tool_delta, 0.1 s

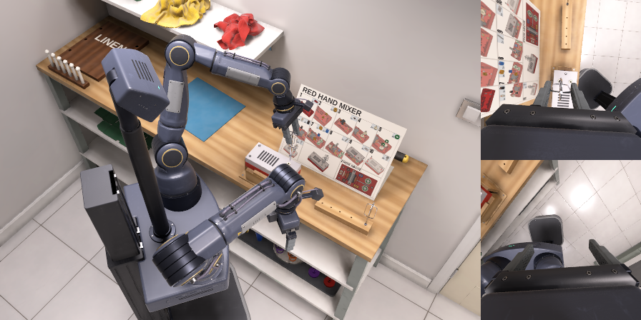R 89 1138 652, 0 100 0, 29 0 -96, 110. L 151 1207 1050, 24 96 -18, -59 -1 -81, 38. Base. Camera 1484, -2 79 62, 100 2 0

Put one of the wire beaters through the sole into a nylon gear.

R500500500500500500500 L490499514500500500494 B500500500
